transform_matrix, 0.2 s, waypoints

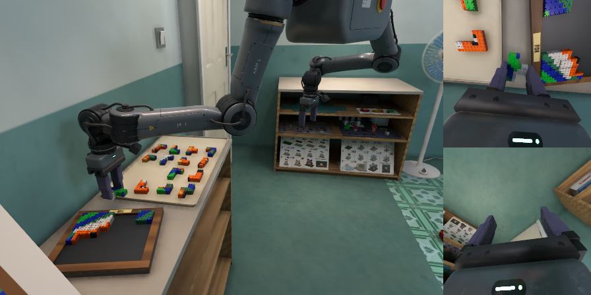R 267 -379 29, 0 0 -100, 0 100 0, 94. L 298 608 62, 0 0 -100, -50 86 0, 40. Base. Camera -403 839 481, 67 -62 -40, -69 -72 -2
right matrix: -1.000 0.000 0.001 0.267 0.000 1.000 0.000 -0.379 -0.001 0.000 -1.000 0.029; gripper: 0.094
left matrix: -0.865 -0.502 0.002 0.298 -0.502 0.865 0.000 0.608 -0.002 -0.002 -1.000 0.062; gripper: 0.040
base: 0.000 0.000 0.000

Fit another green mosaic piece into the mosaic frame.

right matrix: -1.000 0.000 0.000 0.266 0.000 1.000 0.000 -0.379 0.000 0.000 -1.000 0.029
left matrix: -0.662 -0.750 0.002 0.216 -0.750 0.662 0.000 0.622 -0.001 -0.001 -1.000 0.062; gripper: 0.029
